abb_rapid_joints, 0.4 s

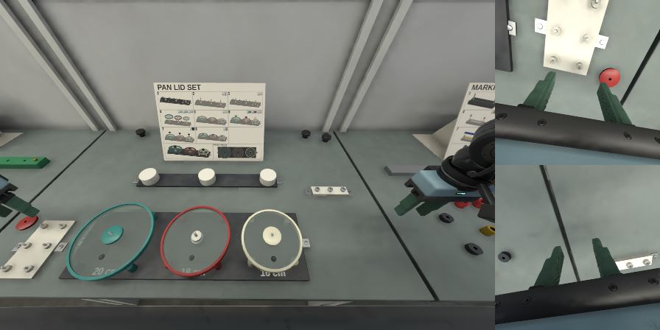R joints 107 83 -80 122 -89 94 -140, 382 -406 126, 0 0 -100, 1 100 0, 44. L joints 95 90 -73 91 90 -88 1, 394 604 98, 0 -1 -100, 1 100 -1, 64. Torso joints 433. Base. Head 0 46. Camera 180 0 495, 70 0 -72, 0 -100 0
T_ROB_R: MoveAbsJ [107.2,82.7,-80.0,122.4,-88.7,93.7,-139.8], vmax, fine, tool0;
T_ROB_R: g_MoveTo 44.4;
T_ROB_L: MoveAbsJ [94.7,89.8,-73.0,91.5,90.2,-88.4,1.3], vmax, fine, tool0;
T_ROB_L: g_MoveTo 63.8;
Set_torso [433.4];
Set_base [0.0,0.0,0.0];
Set_head [-0.1,45.9];

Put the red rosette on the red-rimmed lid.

T_ROB_R: MoveAbsJ [107.1,82.7,-80.0,122.4,-88.7,93.6,-139.8], vmax, fine, tool0;
T_ROB_L: MoveAbsJ [98.4,84.4,-81.7,72.0,90.6,-83.1,-12.9], vmax, fine, tool0;
Set_base [0.1,0.1,0.0];
